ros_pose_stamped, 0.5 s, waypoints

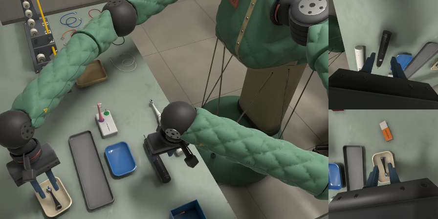R 972 309 75, -5 29 -96, 99 16 0, 26. L 658 351 77, 11 -24 -96, 99 -5 12, 44. Camera 884 807 869, -30 -58 -76, -89 46 0
right_pose: {position: {x: 0.9720, y: 0.3092, z: 0.0746}, orientation: {x: -0.641, y: -0.754, z: -0.095, w: 0.112}}
right_gripper: {position: 0.0264}
left_pose: {position: {x: 0.6577, y: 0.3515, z: 0.0766}, orientation: {x: 0.723, y: 0.678, z: -0.043, w: 0.126}}
left_gripper: {position: 0.0438}

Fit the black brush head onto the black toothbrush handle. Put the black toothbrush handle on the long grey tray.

right_pose: {position: {x: 0.9683, y: 0.3161, z: 0.0194}, orientation: {x: -0.640, y: -0.753, z: -0.097, w: 0.114}}
left_pose: {position: {x: 0.6620, y: 0.3476, z: 0.0208}, orientation: {x: 0.723, y: 0.678, z: -0.045, w: 0.126}}
